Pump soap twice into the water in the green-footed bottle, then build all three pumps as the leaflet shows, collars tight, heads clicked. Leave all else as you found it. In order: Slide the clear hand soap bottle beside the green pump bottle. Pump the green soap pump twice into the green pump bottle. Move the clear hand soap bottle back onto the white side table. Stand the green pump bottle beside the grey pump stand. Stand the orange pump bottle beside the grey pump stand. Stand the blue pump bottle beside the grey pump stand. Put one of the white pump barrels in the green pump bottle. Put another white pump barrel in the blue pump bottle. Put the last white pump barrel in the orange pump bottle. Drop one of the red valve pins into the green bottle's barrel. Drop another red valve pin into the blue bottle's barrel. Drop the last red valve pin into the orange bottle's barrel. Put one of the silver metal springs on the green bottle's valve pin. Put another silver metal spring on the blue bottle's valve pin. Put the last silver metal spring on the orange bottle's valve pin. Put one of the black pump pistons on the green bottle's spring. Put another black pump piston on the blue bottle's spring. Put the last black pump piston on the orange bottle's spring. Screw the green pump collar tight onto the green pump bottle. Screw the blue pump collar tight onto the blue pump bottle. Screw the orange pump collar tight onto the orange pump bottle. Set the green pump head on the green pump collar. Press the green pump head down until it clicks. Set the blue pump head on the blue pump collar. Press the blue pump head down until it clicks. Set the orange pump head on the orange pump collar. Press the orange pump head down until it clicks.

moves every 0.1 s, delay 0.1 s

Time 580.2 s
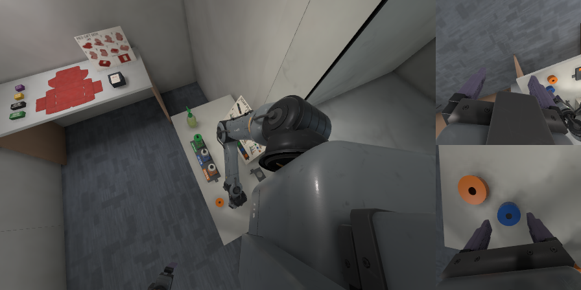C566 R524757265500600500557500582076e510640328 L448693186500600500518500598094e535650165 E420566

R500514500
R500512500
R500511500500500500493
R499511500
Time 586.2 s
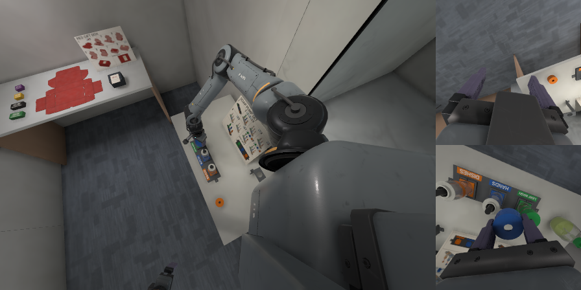C566 R468720354500600500418500557056e508589369 L448693186500600500518500598094e535650165 E420566

R505503492
R510505484
R513506480
R512506481
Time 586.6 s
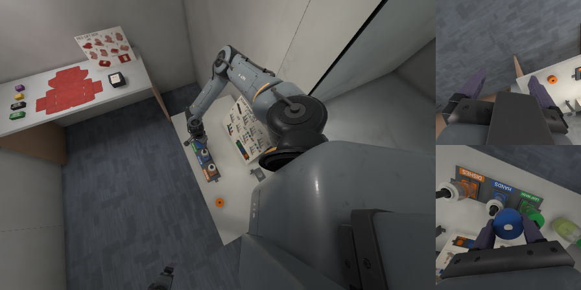C566 R470721350500600500418500557056e509590369 L448693186500600500518500598094e535650165 E420566

R510506485
R507507489
R503511495
R501515498
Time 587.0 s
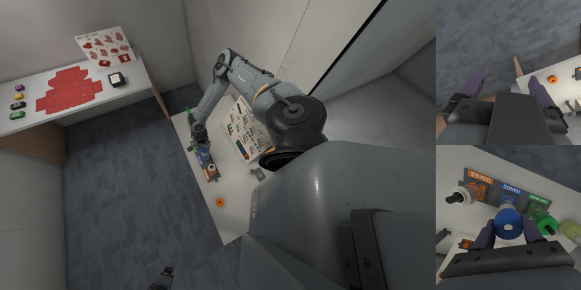C566 R474724343500600500418500557056e509592368 L448693186500600500518500598094e535650165 E420566

R500516499
R500516500499500501500
R501513501494500504500
R502508502489500508500
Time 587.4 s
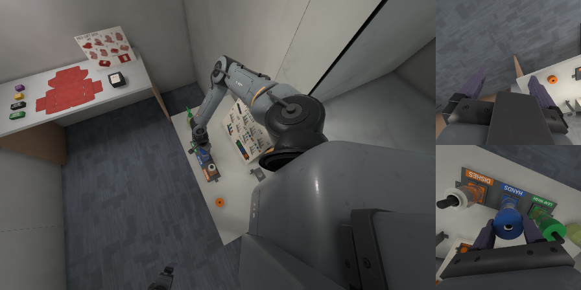C566 R474731343500600499418500557056e507597366 L448693186500600500518500598094e535650165 E420566

R502505504489500508500
R500504502491500506500
R498502498495500504500
R498501497
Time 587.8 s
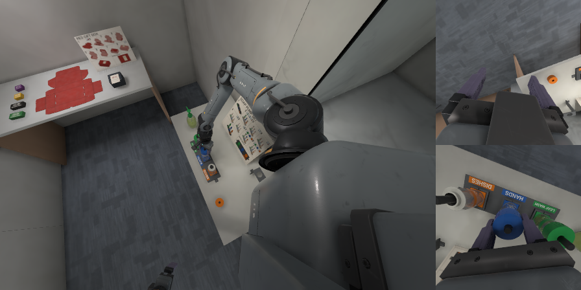C566 R475734343489598483418500557056e513598368 L448693186500600500518500598094e535650165 E420566

R499501498
R499502499501500499500
R500502499504500497500
R499502499508500495500
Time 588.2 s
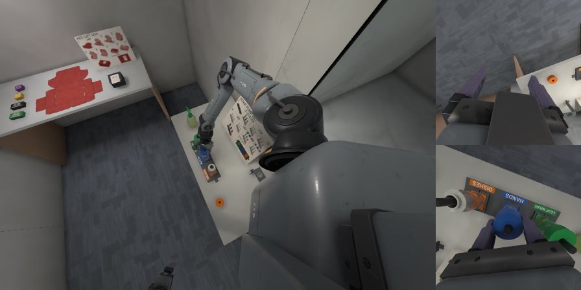C566 R474734343489598484418500557056e513598368 L448693186500600500518500598094e535650165 E420566

R500503499510500493500
R500503500510500493500
R500501500506500496500
R500500500
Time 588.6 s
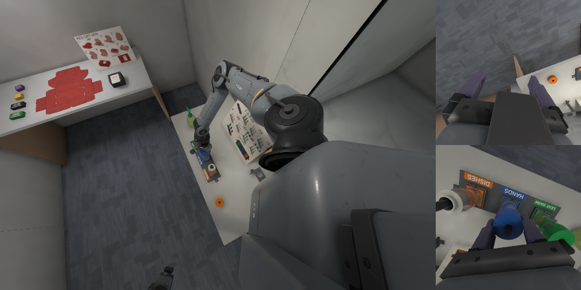C566 R474736343498600497418500557056e507600365 L448693186500600500518500598094e535650165 E420566

hold
hold
R500503501501500499500
R501505501501504498500
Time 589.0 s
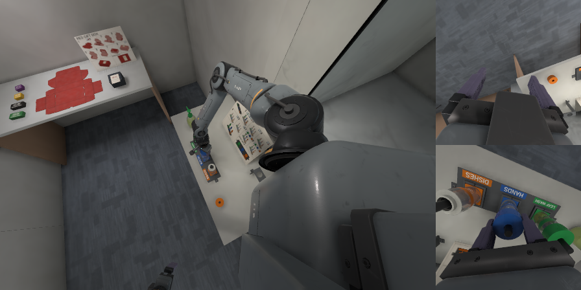C566 R474736343499600498418500557056e506600364 L448693186500600500518500598094e535650165 E420566

R501504500501523499500
R501502500501543500500
R501502500500551500500
R501502500500553500500
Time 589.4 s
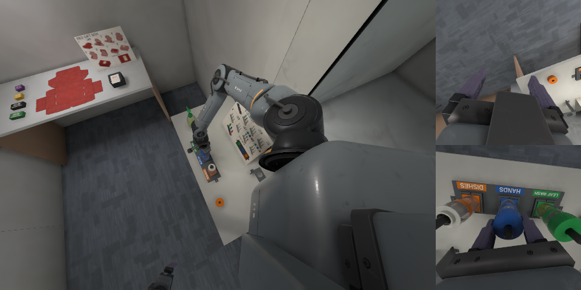C566 R474737343500600500441500581056e507602364 L448693186500600500518500598094e535650165 E420566

R501502500500554500500e508506500
R501502499500554500500
R500502499500554500500
R500502499500554500500
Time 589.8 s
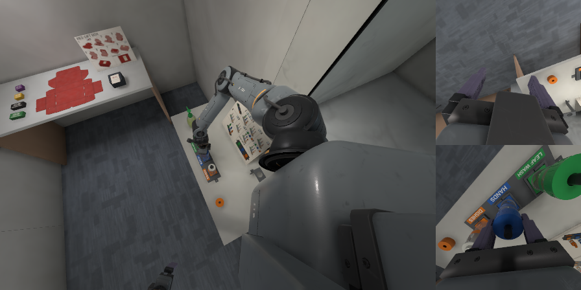C566 R474737343500600500518500598056e511605364 L448693186500600500518500598094e535650165 E420566

R500502499500553500500
R500502499500553500500
R500502500500554500500
R500502500500554500500
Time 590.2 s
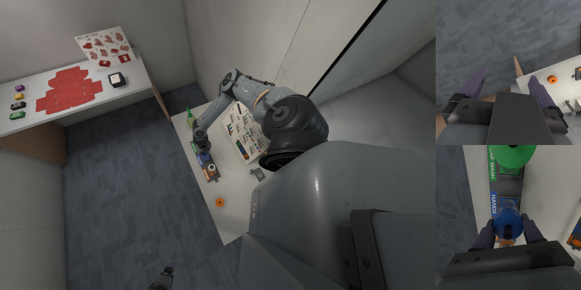C566 R474737343500600500584500554056e516609364 L448693186500600500518500598094e535650165 E420566

R500502499500554500500e506506498
R500502499500554500500
R500502500500553500500
R500502500500554500500
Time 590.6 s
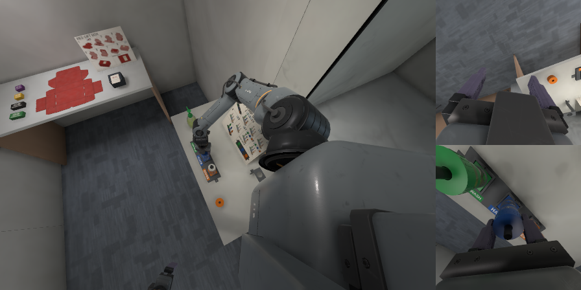C566 R474737343500600500594500466056e521612363 L448693186500600500518500598094e535650165 E420566

R500502500500554500500
R500502500500553500500
R500502500500554500500e507506497
R500502500500554500500
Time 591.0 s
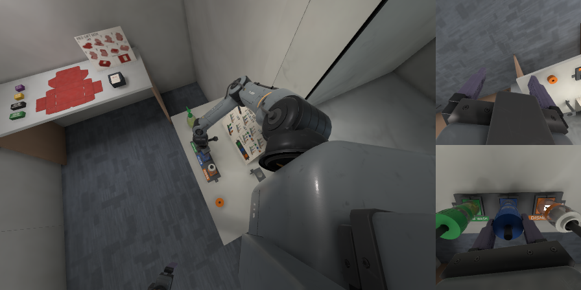C566 R474737343500600500539500408056e524615361 L448693186500600500518500598094e535650165 E420566

R500502500500553500500
R500502500500554500500
R500502500500554500500
R500502500500550500511
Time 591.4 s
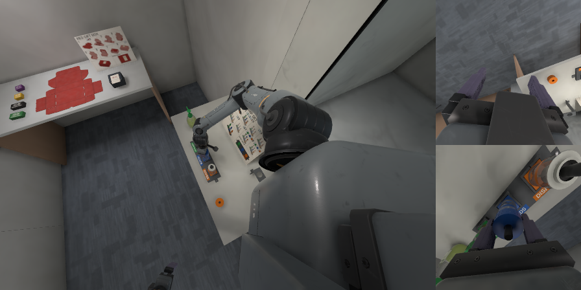C566 R474738343500600500469500405056e527618360 L448693186500600500518500598094e535650165 E420566

R501501500500531500500
R500501500500511500500
hold
hold
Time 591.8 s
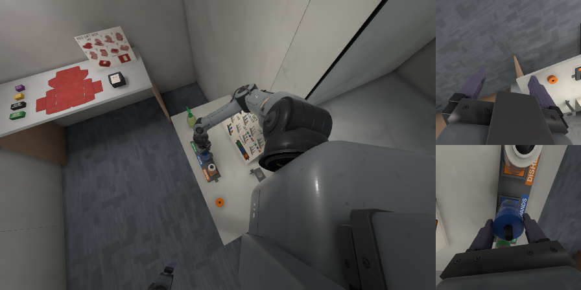C566 R474738343500600500429500430067e530620358 L448693186500600500518500598094e535650165 E420566

R500500500
Re498497502
hold
hold
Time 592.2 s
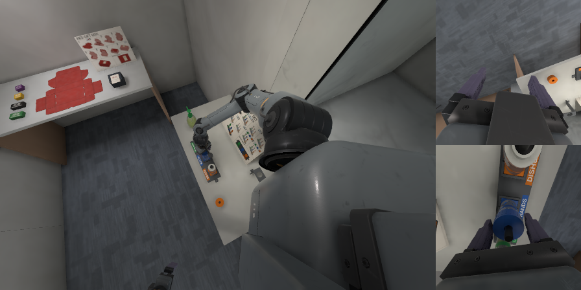C566 R474738343500600500429500430067e530620359 L448693186500600500518500598094e535650165 E420566

hold
R500500500500479500500
R500500500500457500500
R500500500500450500500
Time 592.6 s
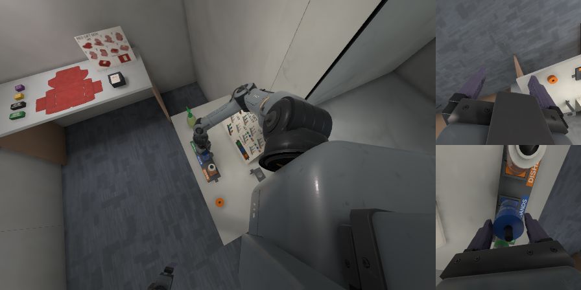C566 R474738343500600500438500421067e529619359 L448693186500600500518500598094e535650165 E420566

R500500499500450500500
R500500499500450500500
R500500500500450500500
R500500500500450500500e490491504
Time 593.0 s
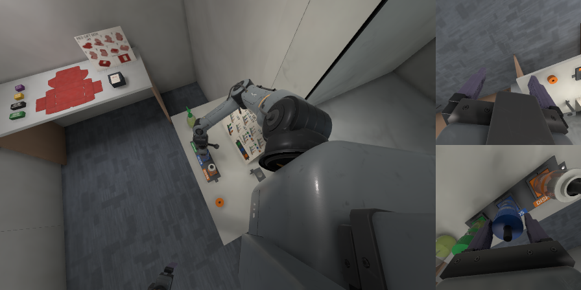C566 R474738343500600500511500401067e526616361 L448693186500600500518500598094e535650165 E420566

R500500500499450500500
R499500500500450500500
R500500500500450500500
R501500499500450500500
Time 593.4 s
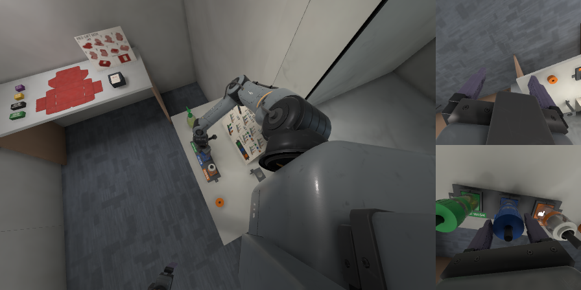C566 R474738343500600500583500444067e521613362 L448693186500600500518500598094e535650165 E420566

R501500500500450500500
R500500500500450500500
R500499500500449500500e489492502
R500500500500450500500
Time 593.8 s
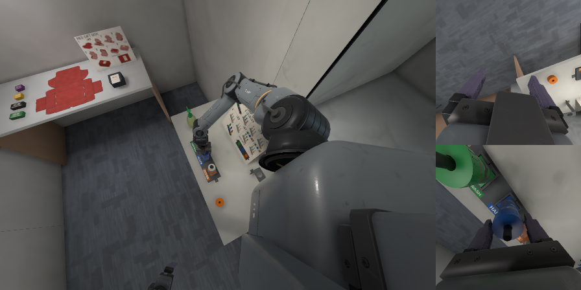C566 R474738343500600500600500508067e518611363 L448693186500600500518500598094e535650165 E420566

R500500501500450500500
R501500500500450500500
R500500500500450500500
R500500500500450500500
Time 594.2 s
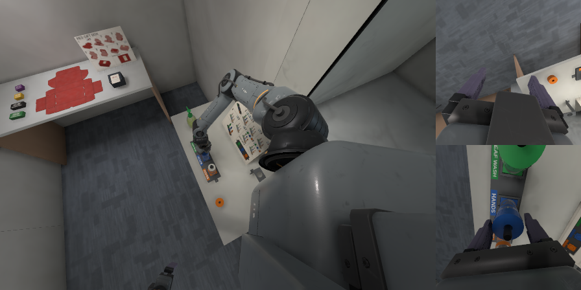C566 R475738343500600500566500576067e514608363 L448693186500600500518500598094e535650165 E420566

R499500500499450500500
R500500500499450500500e488492500
R500500500500450500500
R500500500500450500500
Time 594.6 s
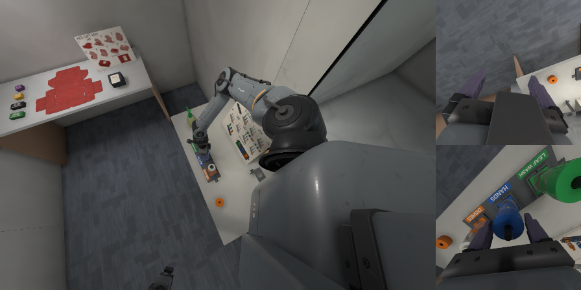C566 R474738343500600500494500600067e510605363 L448693186500600500518500598094e535650165 E420566

R500500500500450500500
R500500500500450500500
R500500500500450500500
R500500501500450500500e494496499
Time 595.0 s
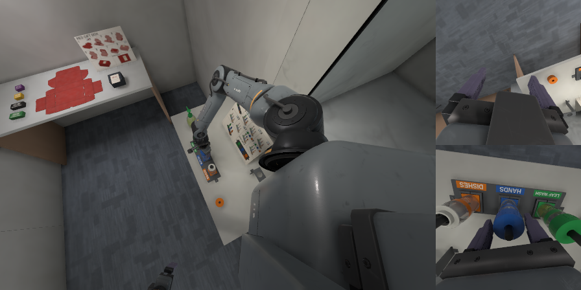C566 R474738343500600500426500567067e505602363 L448693186500600500518500598094e535650165 E420566

R499500500500453500500
R500500500500472500500
R499499500500491500500
hold
